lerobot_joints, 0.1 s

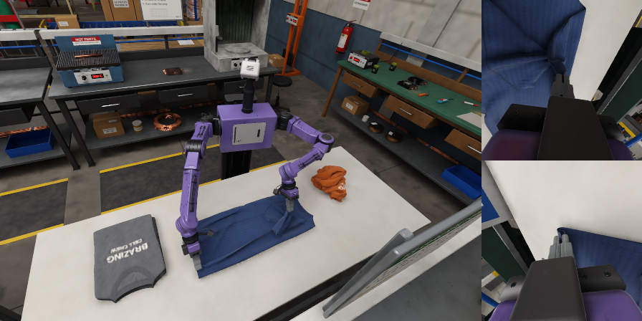R joints 109 16 -2 52 39 -31 44, 746 -376 871, 57 12 -81, -79 -17 -59, 4. L joints 91 35 88 100 35 100 -42, 580 118 946, 42 9 -91, 89 19 42, 2. Torso joints 729. Base. Camera 1195 -364 1909, -71 22 -67, 23 97 7
{"right_j1.pos": 108.5, "right_j2.pos": 16.4, "right_j3.pos": -2.0, "right_j4.pos": 52.3, "right_j5.pos": 39.2, "right_j6.pos": -31.0, "right_j7.pos": 44.0, "right_grip.pos": 4, "left_j1.pos": 90.5, "left_j2.pos": 35.2, "left_j3.pos": 88.0, "left_j4.pos": 99.8, "left_j5.pos": 34.9, "left_j6.pos": 99.6, "left_j7.pos": -42.1, "left_grip.pos": 2, "t1.pos": 728.8, "forward.pos": 0.0, "left.pos": 0.0, "turn_left.pos": 0.0}

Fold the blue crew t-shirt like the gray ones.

{"right_j1.pos": 107.4, "right_j2.pos": 16.0, "right_j3.pos": -2.2, "right_j4.pos": 50.1, "right_j5.pos": 39.3, "right_j6.pos": -32.0, "right_j7.pos": 45.1, "right_grip.pos": 0, "left_j1.pos": 90.5, "left_j2.pos": 34.7, "left_j3.pos": 88.0, "left_j4.pos": 98.7, "left_j5.pos": 35.0, "left_j6.pos": 99.1, "left_j7.pos": -42.4, "left_grip.pos": 0, "t1.pos": 728.8, "forward.pos": -2.9, "left.pos": 0.0, "turn_left.pos": 0.0}
